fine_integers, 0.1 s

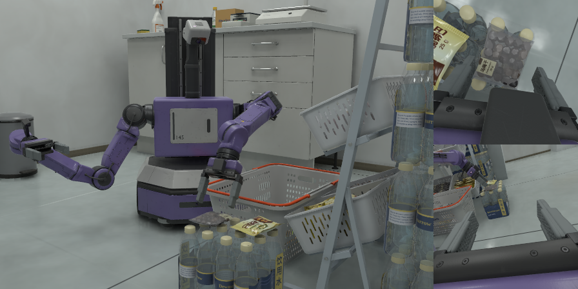R 425 -502 377, 70 71 -7, 71 -71 -4, 94. L 725 22 283, 43 -31 -85, -58 -81 0, 94. Camera 1914 -118 665, -98 12 -18, 12 99 0
42535,-50235,37657,-18307,-7143,-16787,9400,72460,2210,28281,27321,-8752,7828,9400

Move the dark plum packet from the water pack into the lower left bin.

42505,-50233,37417,-18309,-7162,-16795,9400,72448,2174,28070,27323,-8753,7816,9400
